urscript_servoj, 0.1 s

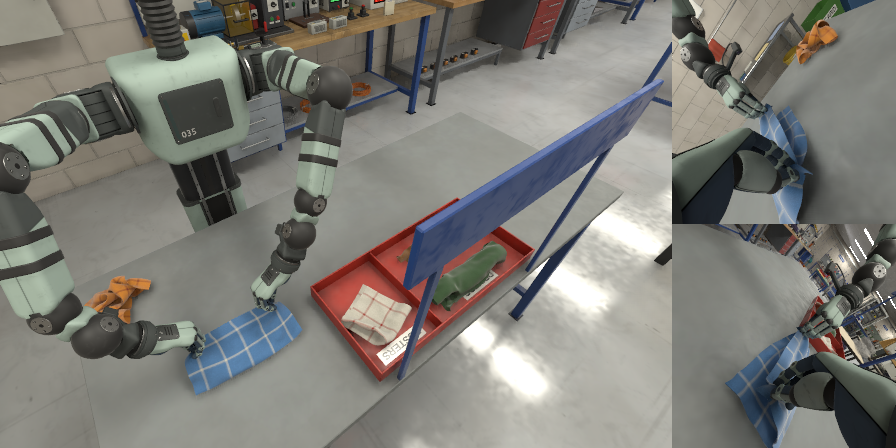R joints 112 25 -3 87 -33 -31 -95, 480 -241 65, 1 -1 -100, 6 100 -1, 0, tips 14 42 104, 19 53 105, 4 49 106, -10 45 102. L joints 105 2 32 87 -6 -12 -80, 473 -46 64, 1 0 -100, -8 100 0, 0, tips 13 -36 104, 16 -50 105, 4 -46 106, -10 -41 103. Torso joints 834. Base. Camera 923 -155 770, -58 39 -72, 57 82 -1
servoj([1.9482, 0.4362, -0.0509, 1.5144, -0.5762, -0.5444, -1.6638]) # right
rq_move(255) # right
set_thumb([0.014, 0.042, 0.104]) # right
set_index([0.019, 0.053, 0.105]) # right
set_middle([0.004, 0.049, 0.106]) # right
set_ring([-0.010, 0.045, 0.102]) # right
servoj([1.8248, 0.0428, 0.5504, 1.5235, -0.1004, -0.2151, -1.3943]) # left
rq_move(255) # left
set_thumb([0.013, -0.036, 0.104]) # left
set_index([0.016, -0.050, 0.105]) # left
set_middle([0.004, -0.046, 0.106]) # left
set_ring([-0.010, -0.041, 0.103]) # left
set_torso([0.834])
set_base([0.000, 0.000, 0.0000])

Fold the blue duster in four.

servoj([1.9986, 0.4341, -0.0662, 1.5464, -0.5748, -0.5516, -1.6592]) # right
set_thumb([0.016, 0.068, 0.090]) # right
set_index([0.017, 0.040, 0.100]) # right
set_middle([0.004, 0.037, 0.101]) # right
set_ring([-0.010, 0.046, 0.102]) # right
servoj([1.8700, 0.0506, 0.5589, 1.5610, -0.0919, -0.2060, -1.3763]) # left
set_thumb([0.016, -0.064, 0.090]) # left
set_index([0.016, -0.034, 0.099]) # left
set_middle([0.004, -0.035, 0.101]) # left
set_ring([-0.011, -0.042, 0.102]) # left
set_base([0.000, 0.000, -0.0001])
